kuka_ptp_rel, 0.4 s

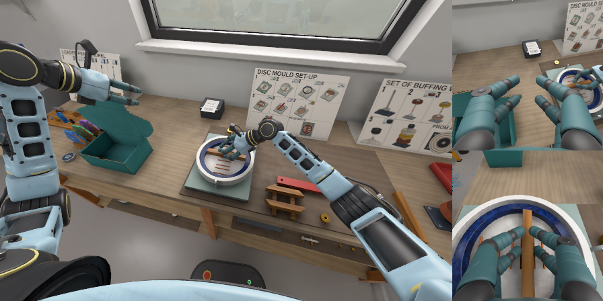R joints 52 16 -55 76 80 -63 46, 545 68 72, 9 73 -68, 99 -12 0, 4, tips 19 -11 131, 19 9 130, -19 16 131, -19 -17 131. L joints 33 46 14 116 64 -99 89, 522 351 320, 72 -27 -64, -35 -94 0, 24, tips 19 20 131, 19 -20 131, -19 -20 131, -19 20 131. Torso joints 680. Base. Camera 131 11 557, 65 8 -76, 12 -99 0

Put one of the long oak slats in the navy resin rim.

R: PTP_REL {A1 -1.88, A2 12.04, A3 2.42, A4 16.72, A5 -2.01, A6 -0.50, A7 13.03}
R: GRIP(28.7)
R: SET_thumb({thumb_x 0.0, thumb_y -6.0, thumb_z 0.2})
R: SET_index({index_x 0.0, index_y 7.3, index_z -0.2})
R: SET_middle({middle_x 0.0, middle_y 5.9, middle_z 0.1})
R: SET_ring({ring_x 0.0, ring_y -5.6, ring_z 0.1})
L: PTP_REL {A1 -0.15, A2 -0.04, A3 0.04, A4 0.23, A5 -0.06, A6 0.01, A7 0.09}
L: GRIP(23.5)
SET_torso({t1 0.8})
